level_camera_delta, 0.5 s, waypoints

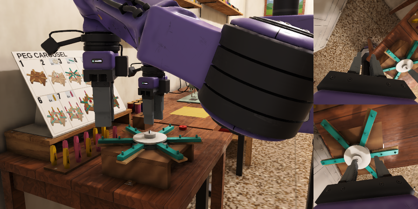R -10 203 775, 0 100 -1, 46 1 89, 50. L -99 129 495, 0 100 0, -2 0 100, 28. Base. Camera 346, 0 21 98, 100 1 0

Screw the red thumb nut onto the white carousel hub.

R551495643500498500496 L500500501500500500500 B500500500
